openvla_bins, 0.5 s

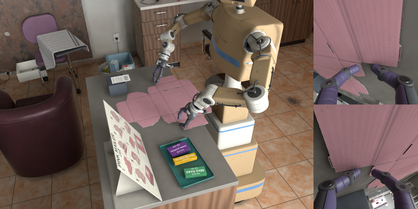R -9 -153 1885, -35 94 6, 39 20 -90, 20, tips 0 -18 146, 0 19 146. L 125 87 1558, -42 48 77, 14 87 -47, 20, tips 0 18 145, 0 -19 146. Base. Camera 1924, -5 -79 -61

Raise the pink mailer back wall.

147 123 133 128 128 128 58 128 126 128 128 128 128 130 126 130 128 128 128 61 128 130 129 128 128 128 128 128 128
